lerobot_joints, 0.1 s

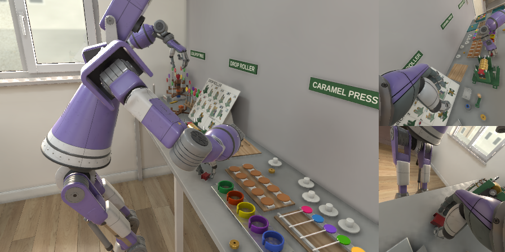R joints 59 49 -59 96 94 -77 -86, 370 -161 22, 0 0 -100, -48 87 0, 39, tips 15 20 124, 24 74 125, 6 74 125, -10 40 66. L joints 125 85 -76 106 109 -80 -16, 423 348 393, 0 1 -100, -76 65 0, 38, tips 15 -21 124, 24 -73 125, 6 -73 125, -10 -40 66. Torso joints 471. Base. Camera -46 -1039 592, 34 87 -35, 93 -36 1
{"right_j1.pos": 59.0, "right_j2.pos": 48.7, "right_j3.pos": -59.0, "right_j4.pos": 96.2, "right_j5.pos": 94.4, "right_j6.pos": -76.8, "right_j7.pos": -85.6, "right_grip.pos": 41, "right_thumb_x.pos": 15.1, "right_thumb_y.pos": 19.9, "right_thumb_z.pos": 124.3, "right_index_x.pos": 23.7, "right_index_y.pos": 74.5, "right_index_z.pos": 125.2, "right_middle_x.pos": 6.4, "right_middle_y.pos": 74.2, "right_middle_z.pos": 125.0, "right_ring_x.pos": -9.8, "right_ring_y.pos": 40.2, "right_ring_z.pos": 66.0, "left_j1.pos": 124.6, "left_j2.pos": 84.8, "left_j3.pos": -76.4, "left_j4.pos": 105.7, "left_j5.pos": 109.3, "left_j6.pos": -80.0, "left_j7.pos": -15.8, "left_grip.pos": 39, "left_thumb_x.pos": 15.3, "left_thumb_y.pos": -20.8, "left_thumb_z.pos": 124.5, "left_index_x.pos": 23.8, "left_index_y.pos": -73.4, "left_index_z.pos": 125.5, "left_middle_x.pos": 6.1, "left_middle_y.pos": -73.2, "left_middle_z.pos": 125.3, "left_ring_x.pos": -10.0, "left_ring_y.pos": -40.1, "left_ring_z.pos": 66.1, "t1.pos": 470.9, "forward.pos": 0.0, "left.pos": 0.0, "turn_left.pos": 0.0}

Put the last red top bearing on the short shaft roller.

{"right_j1.pos": 59.0, "right_j2.pos": 48.7, "right_j3.pos": -58.9, "right_j4.pos": 96.2, "right_j5.pos": 94.3, "right_j6.pos": -76.7, "right_j7.pos": -85.7, "right_grip.pos": 40, "right_thumb_x.pos": 15.1, "right_thumb_y.pos": 20.7, "right_thumb_z.pos": 124.3, "right_index_x.pos": 23.7, "right_index_y.pos": 73.5, "right_index_z.pos": 125.2, "right_middle_x.pos": 6.4, "right_middle_y.pos": 73.2, "right_middle_z.pos": 124.9, "right_ring_x.pos": -9.8, "right_ring_y.pos": 40.2, "right_ring_z.pos": 66.1, "left_j1.pos": 124.6, "left_j2.pos": 84.8, "left_j3.pos": -76.4, "left_j4.pos": 105.7, "left_j5.pos": 109.3, "left_j6.pos": -80.0, "left_j7.pos": -15.8, "left_grip.pos": 39, "left_thumb_x.pos": 15.4, "left_thumb_y.pos": -20.7, "left_thumb_z.pos": 124.5, "left_index_x.pos": 23.8, "left_index_y.pos": -73.5, "left_index_z.pos": 125.5, "left_middle_x.pos": 6.1, "left_middle_y.pos": -73.3, "left_middle_z.pos": 125.4, "left_ring_x.pos": -10.0, "left_ring_y.pos": -40.2, "left_ring_z.pos": 65.6, "t1.pos": 471.0, "forward.pos": 0.0, "left.pos": 0.1, "turn_left.pos": 0.0}
